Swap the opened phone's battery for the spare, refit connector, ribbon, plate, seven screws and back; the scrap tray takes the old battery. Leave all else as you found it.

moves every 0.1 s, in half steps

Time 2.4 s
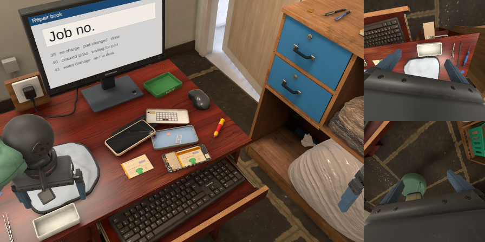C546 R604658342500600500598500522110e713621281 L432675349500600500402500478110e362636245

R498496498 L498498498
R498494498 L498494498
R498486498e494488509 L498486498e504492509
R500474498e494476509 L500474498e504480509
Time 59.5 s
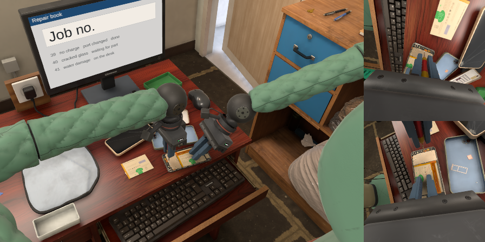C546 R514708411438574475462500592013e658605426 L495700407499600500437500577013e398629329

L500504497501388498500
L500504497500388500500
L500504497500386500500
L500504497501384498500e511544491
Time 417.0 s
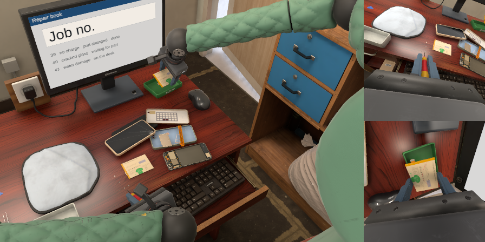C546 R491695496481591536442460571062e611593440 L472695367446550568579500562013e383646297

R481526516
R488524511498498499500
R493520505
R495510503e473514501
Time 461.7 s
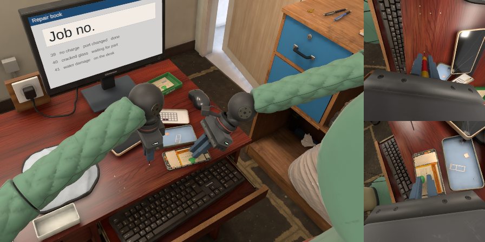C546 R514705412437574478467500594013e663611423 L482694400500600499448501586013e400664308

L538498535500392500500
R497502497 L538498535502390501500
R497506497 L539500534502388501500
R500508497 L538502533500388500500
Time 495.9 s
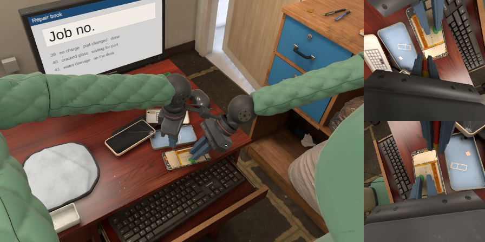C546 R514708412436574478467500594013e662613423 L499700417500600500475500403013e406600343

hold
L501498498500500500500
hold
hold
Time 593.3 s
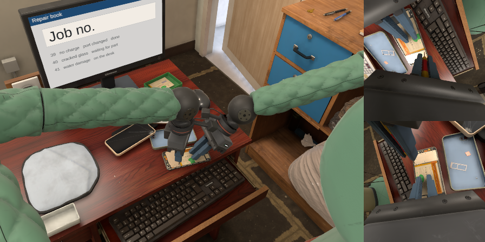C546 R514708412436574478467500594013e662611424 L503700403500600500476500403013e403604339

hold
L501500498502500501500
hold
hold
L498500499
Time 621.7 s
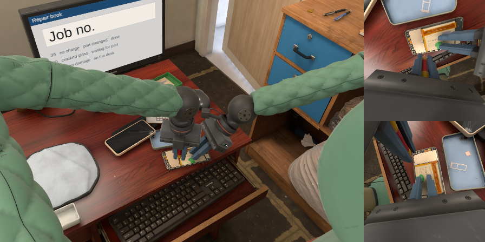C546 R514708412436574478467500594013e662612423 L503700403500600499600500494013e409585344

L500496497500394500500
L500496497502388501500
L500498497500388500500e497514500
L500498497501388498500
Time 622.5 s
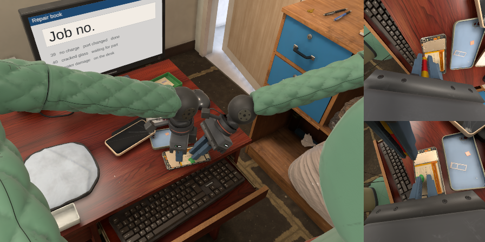C546 R514708412436574478467500594013e662612423 L504700403501600500500500600013e408587344

L498496499500386500500
L498496499500386500500e497514500
L500500497500410500500
L500500497500452500500
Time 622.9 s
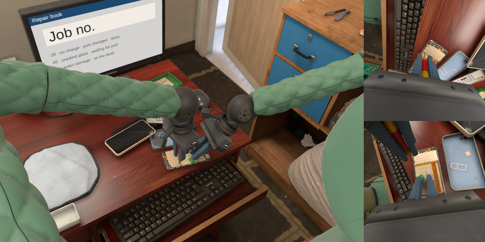C546 R514708412436574478467500594013e662611424 L504700403501600500435500576013e407588343

L500502497500484500500
L498500499
hold
L500500497
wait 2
L500500497499500502500
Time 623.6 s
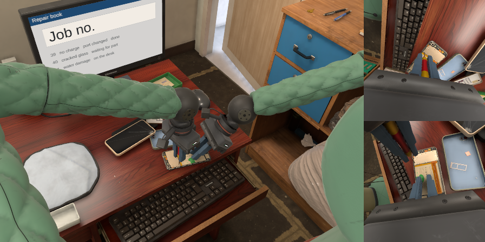C546 R514708412436574478467500594013e662611424 L503700403500600501433500574013e407589343

hold
hold
hold
L498502499501546498500
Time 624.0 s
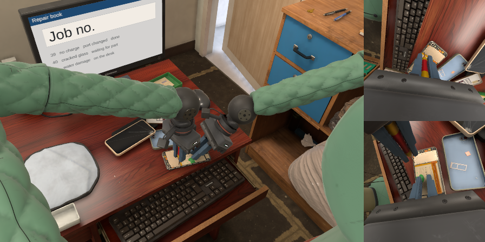C546 R514708412436574478467500594013e662611424 L504700403500600500432500574013e408588344

L498506499501592498500e506506505
L498506499501614498500
L501506498500612500500e511502509
L500506497500576500500
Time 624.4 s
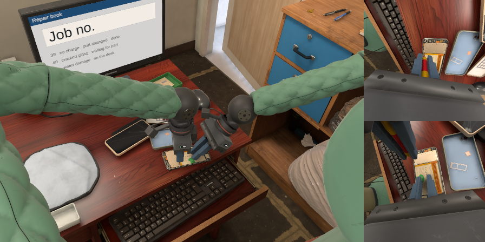C546 R514708412436574478467500594013e662611424 L503700403501600500488500599013e408587344

L500506497500534500500
hold
hold
L498506499501546498500
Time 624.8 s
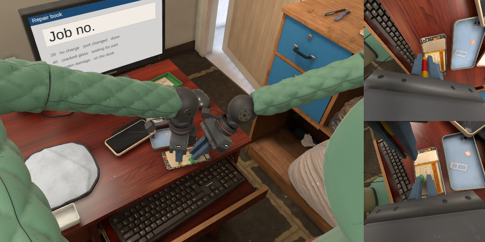C546 R514708412436574478467500594013e662611424 L503700403500600499513501599013e408587344

L500506497500592500500e509506508
L500506497502612501500
L501506498502610501500e511502509
L498506499500580500500
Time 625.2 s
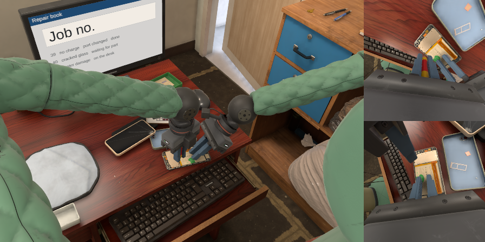C546 R514708412436574478467500594013e662611424 L504700403500600499575501566013e409586344

hold
L498506499501508498500
hold
hold
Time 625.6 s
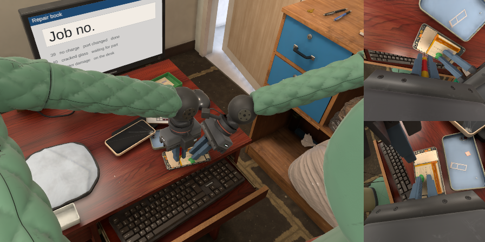C546 R514708412436574478467500594013e662611424 L503700403500600499584500554013e409586344

hold
L500506497500544500500e509506508
L500506497500590500500
L500506497502610501500e509504508
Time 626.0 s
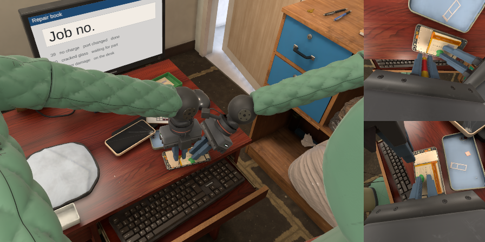C546 R514708412436574478467500594013e662611424 L503700403500600499597500526013e409585345

L500506497500608500500
L500506497500574500500
L498506499500536500500
hold
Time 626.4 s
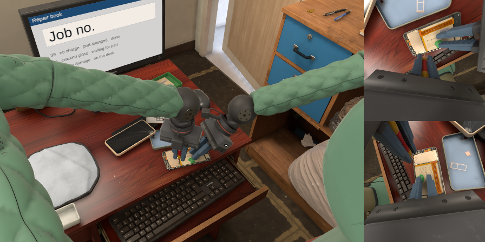C546 R514708412436574478467500594013e662611424 L504700403499600499596501473013e410584345

hold
L500500497e506502505
L500494497501492498500
L500494497501454498500
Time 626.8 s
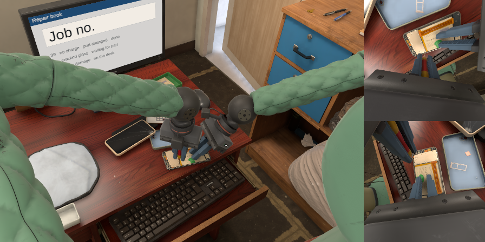C546 R514708412436574478467500594013e662611424 L504700403500600499597500474013e410584345

L498494499500414500500e502508501
L500496497500394500500
L501496498500388500500e499512502
L500498497500386500500
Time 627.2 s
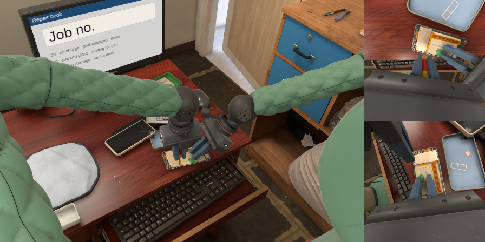C546 R514708412436574478467500594013e662612423 L504699403500600499590500543013e409585344

L500498497500386500500e499512502
L500500497500390500500
L500496500500386500500e503510503
L500498497500386500500
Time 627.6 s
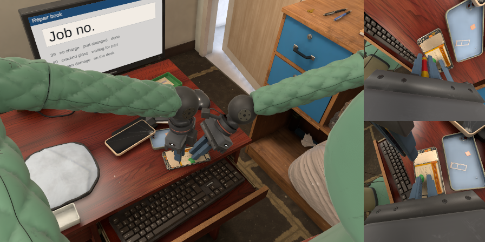C546 R514708412436574478467500594013e662611424 L503700403501600500530500595013e408586344

L500498497500386500500e502512501
L500496497500390500500
L500498497500388500500e497516500
L498498499500410500500
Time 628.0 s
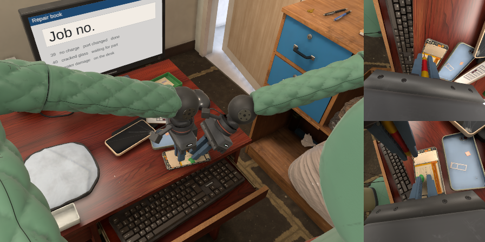C546 R514708412436574478467500594013e662611424 L504699403501600500459500591013e407587343

L498500499500452500500
L500502497
L500500497
L500500497
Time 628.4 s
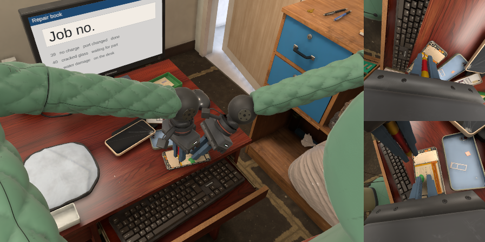C546 R514708412436574478467500594013e662611424 L504700403501600500432500574013e407588343

L500500497
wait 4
L500498497
L498496499
hold
hold
L500498497
L500500497
hold
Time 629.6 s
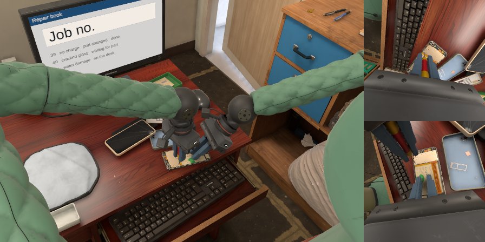C546 R514708412436574478467500594013e662611424 L503700403501600500433500574013e407588343

L500500497
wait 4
L500498497
L500496497
L500494497
L498492499e505498504
hold
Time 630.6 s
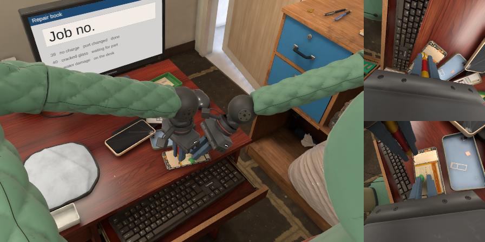C546 R514708412436574478467500594013e662611424 L503699403501600500433500574013e407588343

hold
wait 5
L500500497
L500502497499500502500
L500502497
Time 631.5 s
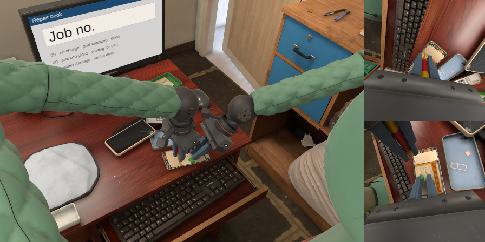C546 R514708412436574478467500594013e662611424 L503700403500600500433500574013e408587344

L500500497
L500500497502500501500
hold
hold
